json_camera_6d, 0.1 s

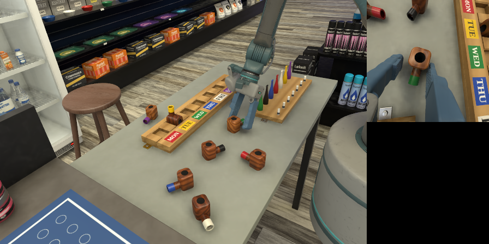R 175 -5 961, -33 92 23, -62 -39 68, 55. Base. Camera 559, -8 -83 -55
{"arm": {"position": [0.175, -0.005, 0.961], "rotation": [-0.717, -0.080, -0.692, -0.616, -0.391, 0.684], "gripper": 0.055}, "base": [0.000, 0.000, 0.000]}

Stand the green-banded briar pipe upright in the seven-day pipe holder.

{"arm": {"position": [0.175, -0.005, 0.961], "rotation": [-0.718, -0.079, -0.692, -0.616, -0.391, 0.684], "gripper": 0.015}, "base": [0.000, 0.000, 0.000]}
